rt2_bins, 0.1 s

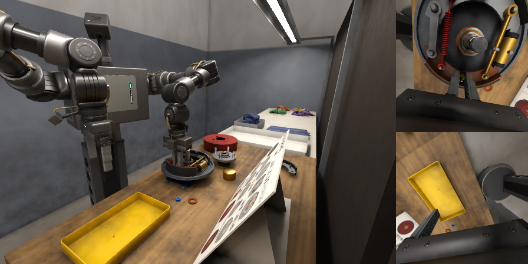R 477 -206 190, 0 0 -100, -100 0 0, 110. L 490 79 86, 0 0 -100, 97 23 0, 13. Base. Camera 1037 -368 425, -67 69 -27, 71 70 2

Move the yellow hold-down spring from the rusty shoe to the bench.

0 128 128 128 128 128 128 0 128 128 136 128 128 128 255 128 128 128
